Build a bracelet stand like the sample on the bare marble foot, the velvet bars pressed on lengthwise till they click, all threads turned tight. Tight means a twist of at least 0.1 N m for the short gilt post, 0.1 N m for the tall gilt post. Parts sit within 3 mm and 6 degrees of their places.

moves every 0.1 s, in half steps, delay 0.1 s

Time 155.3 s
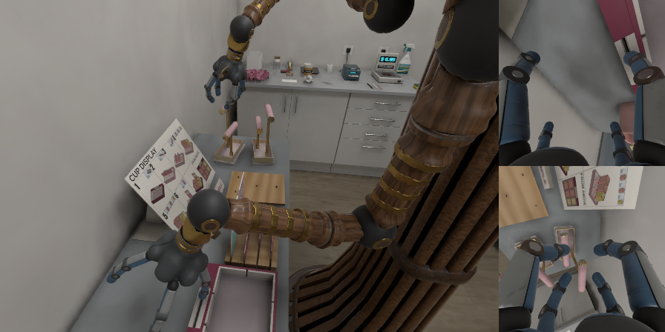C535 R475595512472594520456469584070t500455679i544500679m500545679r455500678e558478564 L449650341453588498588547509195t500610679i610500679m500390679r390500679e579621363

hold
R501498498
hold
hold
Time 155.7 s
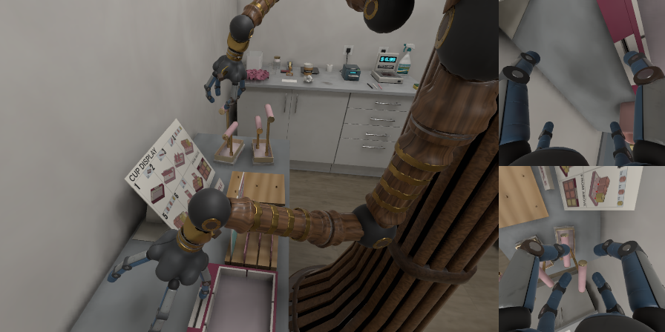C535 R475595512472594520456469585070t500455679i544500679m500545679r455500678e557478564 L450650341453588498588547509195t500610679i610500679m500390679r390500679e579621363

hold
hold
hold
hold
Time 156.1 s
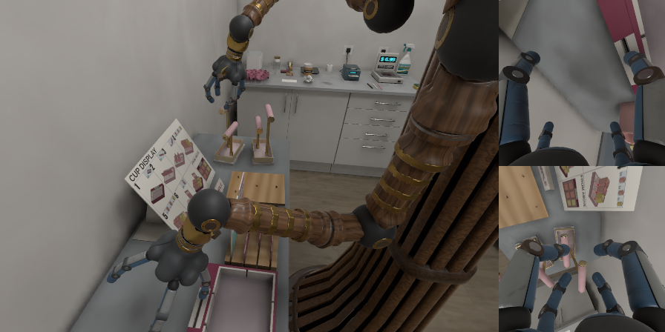C535 R475595512472594520456469585070t500455679i544500679m500545679r455500678e557478564 L449650341453588498588547509195t500610679i610500679m500390679r390500679e579621363

hold
hold
hold
hold
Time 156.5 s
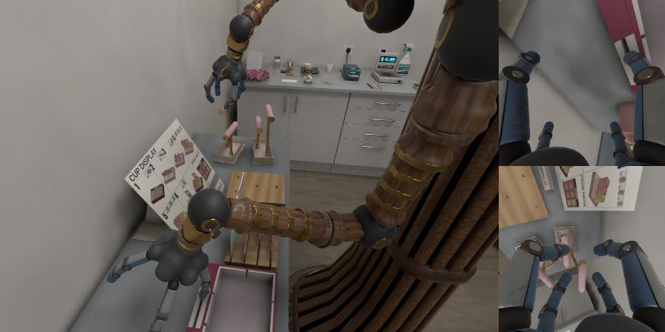C535 R475595512472594520456469585070t500455679i544500679m500545679r455500678e557478564 L449650341453588498588547509195t500610679i610500679m500390679r390500679e579621363

hold
hold
hold
hold
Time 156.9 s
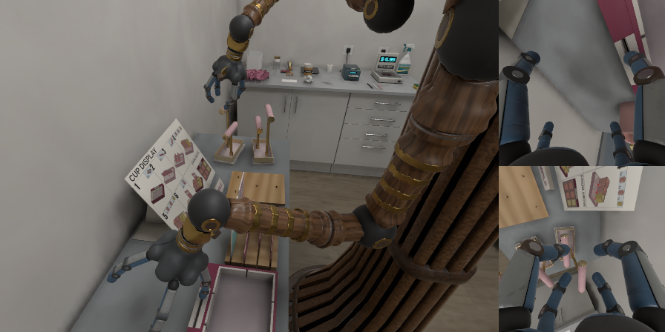C535 R475595512472594520456469585070t500455679i544500679m500545679r455500678e557478564 L449650341453588498588547509195t500610679i610500679m500390679r390500679e579621363

done
